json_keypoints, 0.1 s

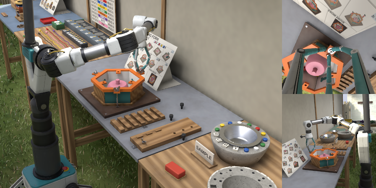R 609 -131 144, -1 0 -100, 3 -100 0, 24, tips 0 -19 198, 15 9 198, -16 10 198. Base. Camera -581 -1978 1138, 48 74 -47, 84 -55 -1
{"arm": {"points": [609.5, -130.8, 264.0, 607.9, -108.4, 144.1, 609.2, -152.8, 144.0], "thumb": [0.0, -19.2, 198.1], "index": [15.3, 8.7, 197.9], "middle": [-16.4, 9.6, 198.1]}, "base": [0.0, 0.0, 0.000]}

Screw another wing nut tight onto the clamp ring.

{"arm": {"points": [612.9, -131.1, 263.8, 621.2, -109.3, 143.7, 604.1, -153.0, 143.8], "thumb": [0.0, -22.2, 200.1], "index": [19.3, 10.7, 199.9], "middle": [-19.4, 10.6, 200.1]}, "base": [-0.1, 0.1, 0.000]}
